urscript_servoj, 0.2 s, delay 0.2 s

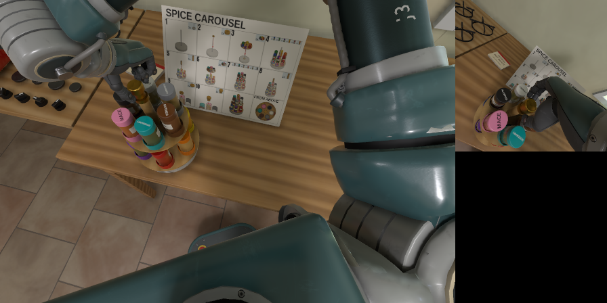R joints 117 8 -107 110 -98 91 -51, 460 76 293, -1 1 -100, 87 -49 -1, 39, tips 14 20 124, 23 74 125, 6 74 125, -10 41 62, -22 40 56. Torso joints 725. Base. Head -17 66. Camera 110 -19 643, 39 -12 -91, -30 -95 0
servoj([2.0479, 0.1321, -1.8762, 1.9272, -1.7064, 1.5862, -0.8864])
rq_move(151)
set_thumb([0.014, 0.020, 0.124])
set_index([0.023, 0.074, 0.125])
set_middle([0.006, 0.074, 0.125])
set_ring([-0.010, 0.041, 0.062])
set_little([-0.022, 0.040, 0.056])
set_torso([0.725])
set_base([0.000, 0.000, 0.0000])
set_head([-0.3018, 1.1490])

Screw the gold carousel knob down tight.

servoj([2.0088, 0.4253, -1.8733, 2.1112, -1.9543, 1.1068, -1.6934])
rq_move(156)
set_thumb([0.015, 0.021, 0.124])
set_index([0.023, 0.072, 0.125])
set_middle([0.006, 0.072, 0.125])
set_ring([-0.010, 0.040, 0.066])
set_little([-0.021, 0.039, 0.060])
set_base([0.000, 0.000, -0.0005])
set_head([-0.2991, 1.1491])
